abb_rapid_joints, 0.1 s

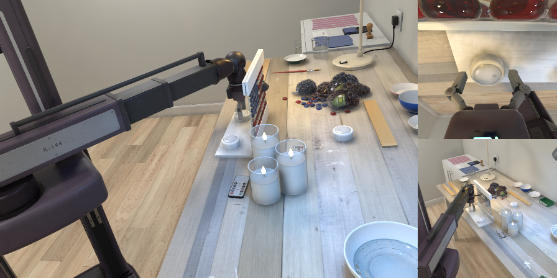R joints -94 128 161 0 -90 49, 1 767 30, 1 0 -100, 70 -72 0, 70. Torso joints 486. Camera 968 100 600, -77 41 -48, 54 82 -17
MoveAbsJ [-93.7,127.5,160.8,-0.4,-90.0,49.4], vmax, fine, tool0;
g_MoveTo 70.0;
Set_torso [485.6];

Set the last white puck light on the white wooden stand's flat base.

Set_torso [512.7];
